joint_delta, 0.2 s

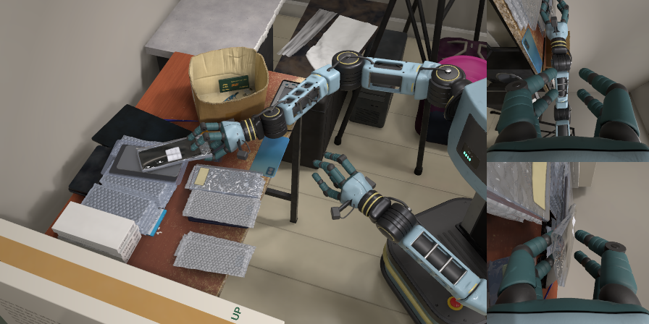R joints 82 53 -81 77 9 -35 77, 764 -375 64, 98 -16 -12, 12 -2 99, 20, tips 19 -18 131, 19 18 131, -19 18 131, -19 -18 131. L joints 66 26 -60 101 -89 22 -19, 521 -126 117, 29 -96 0, 0 0 100, 30, tips 19 23 131, 19 -23 131, -19 -23 131, -19 23 131. Torso joints 367. Camera 990 575 1127, -23 -61 -76, -91 41 -5

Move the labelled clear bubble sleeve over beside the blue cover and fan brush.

R499501500500500501501491t500505500i500496500m500496500r500504500 L500500500500500500500499i500499500m500499500r500501500
